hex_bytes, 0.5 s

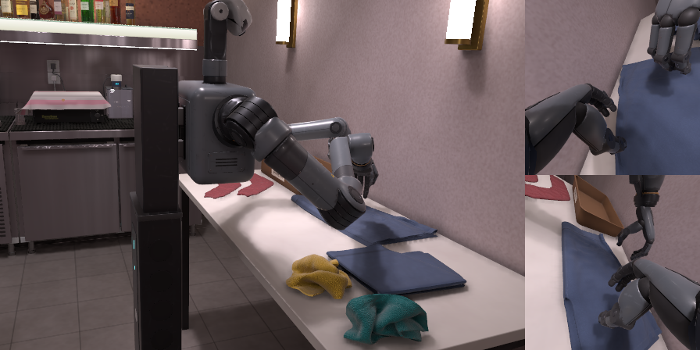R 324 451 1505, 0 100 0, 31 0 95, 52, tips 17 13 124, 27 81 125, 6 81 125, -16 81 121. L 380 450 1692, -1 100 0, -92 -1 38, 52, tips 17 -12 124, 27 -81 125, 6 -81 125, -16 -81 121. Base. Camera 1367, 1 25 97, 100 -4 0

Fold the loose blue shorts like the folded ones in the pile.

9128937FE80580077575F80080080080080080080080080080080080078A9828068067FF76D74C8008008008008008008008008008008008008517FE74B
